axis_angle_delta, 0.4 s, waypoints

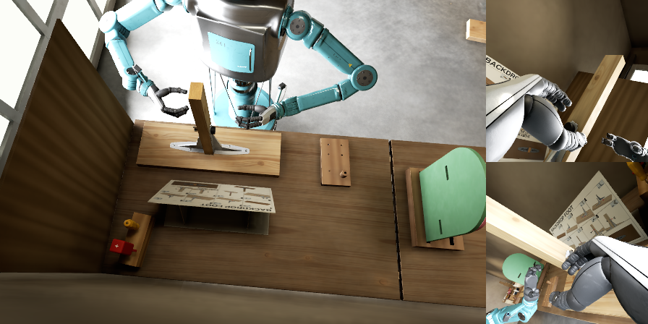R 443 -75 263, -39 92 4, 89 39 -25, 44, tips 15 17 124, 21 76 125, 4 77 125. L 424 136 254, 23 -97 3, -88 -22 -43, 53, tips 15 -13 124, 21 -80 125, 4 -81 126. Base. Camera 947 321 1294, -32 -10 -94, -33 95 1

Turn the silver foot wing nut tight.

right position: -1.0 -0.3 0.4; rotation: 0.35 0.08 0.93 0.4; gripper: 4.4; thumb: 0.0 0.0 0.0; index: 0.0 0.1 0.0
left position: 0.0 0.0 0.0; rotation: -0.45 -0.24 -0.86 0.2; thumb: 0.0 0.0 0.0; index: 0.0 0.0 0.0; middle: -0.1 0.0 0.0
base: 0.0 0.0 0.0
